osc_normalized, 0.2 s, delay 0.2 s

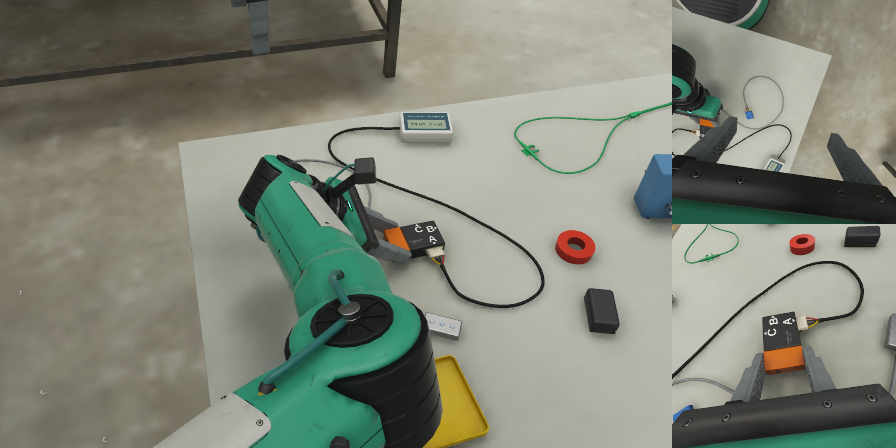R 614 253 19, 77 -4 -64, -6 -100 0, 44. L 479 467 264, 0 0 -100, 0 100 0, 110. Camera 334 -309 719, 22 64 -73, 95 -32 1

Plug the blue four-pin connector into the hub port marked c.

[0.002, -0.005, 0.176, -0.004, 0.001, 0.014, 0.38, 0.112, -0.093, -0.102, -0.003, 0.003, 0.014, -0.27]
